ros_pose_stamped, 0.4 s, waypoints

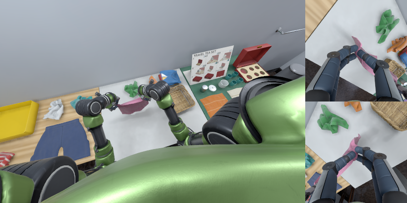R 423 -60 1067, 23 0 -97, -62 -77 -15, 0, tips 0 -10 144, 12 6 147, -12 4 147. L 421 142 1067, 22 0 -98, 63 -76 14, 0, tips 0 10 146, 12 -4 147, -12 -5 146. Base. Camera 92 -16 1682, 42 -12 -90, -27 -96 0
right_pose: {position: {x: 0.4232, y: -0.0596, z: 1.0669}, orientation: {x: -0.935, y: 0.336, z: -0.108, w: 0.040}}
right_gripper: {position: 0.0000}
right_thumb: {thumb_x: 0.0000, thumb_y: -0.0099, thumb_z: 0.1445}
right_index: {index_x: 0.0115, index_y: 0.0057, index_z: 0.1469}
right_middle: {middle_x: -0.0115, middle_y: 0.0041, middle_z: 0.1470}
left_pose: {position: {x: 0.4212, y: 0.1424, z: 1.0669}, orientation: {x: 0.932, y: 0.345, z: 0.105, w: 0.039}}
left_gripper: {position: 0.0000}
left_thumb: {thumb_x: 0.0000, thumb_y: 0.0101, thumb_z: 0.1457}
left_index: {index_x: 0.0115, index_y: -0.0037, index_z: 0.1470}
left_middle: {middle_x: -0.0115, middle_y: -0.0052, middle_z: 0.1463}
base: {forward: 0.0000, left: 0.0000, turn_left: 0.000}

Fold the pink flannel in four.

right_pose: {position: {x: 0.4179, y: -0.0619, z: 1.0343}, orientation: {x: -0.930, y: 0.352, z: -0.096, w: 0.038}}
right_thumb: {thumb_x: 0.0000, thumb_y: 0.0175, thumb_z: 0.1283}
right_index: {index_x: 0.0115, index_y: -0.0173, index_z: 0.1337}
right_middle: {middle_x: -0.0115, middle_y: -0.0194, middle_z: 0.1335}
left_pose: {position: {x: 0.4159, y: 0.1450, z: 1.0342}, orientation: {x: 0.927, y: 0.361, z: 0.098, w: 0.038}}
left_thumb: {thumb_x: 0.0000, thumb_y: -0.0192, thumb_z: 0.1282}
left_index: {index_x: 0.0115, index_y: 0.0198, index_z: 0.1338}
left_middle: {middle_x: -0.0115, middle_y: 0.0164, middle_z: 0.1348}
base: {forward: 0.0000, left: 0.0001, turn_left: 0.000}
